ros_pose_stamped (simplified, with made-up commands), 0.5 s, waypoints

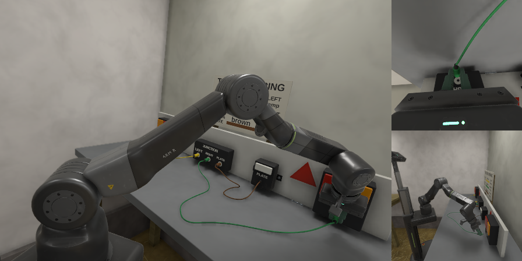R 440 -677 68, 43 -21 -88, 42 91 -1, 14. Base. Camera -256 -341 436, 94 24 -23, 28 -95 12
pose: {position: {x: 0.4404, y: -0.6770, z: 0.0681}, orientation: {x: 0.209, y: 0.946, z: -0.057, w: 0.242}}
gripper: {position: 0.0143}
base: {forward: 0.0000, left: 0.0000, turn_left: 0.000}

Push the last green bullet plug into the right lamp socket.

pose: {position: {x: 0.4498, y: -0.6809, z: 0.0686}, orientation: {x: 0.210, y: 0.945, z: -0.057, w: 0.245}}
gripper: {position: 0.0003}
base: {forward: -0.0001, left: 0.0000, turn_left: 0.000}
